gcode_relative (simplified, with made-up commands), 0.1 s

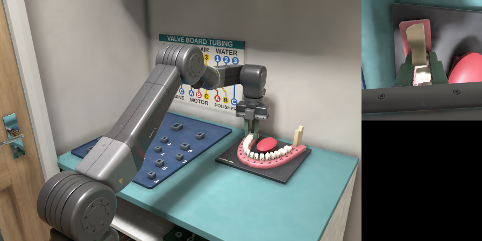R 788 -49 46, 0 0 -100, 16 -99 0, 22. Base. Camera -256 -512 595, 73 55 -40, 59 -81 -4

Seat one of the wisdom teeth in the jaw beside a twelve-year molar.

G91 G1 X0.1 Y-0.1 Z-0.3 A0.0 B0.0 C0.0 S37.1
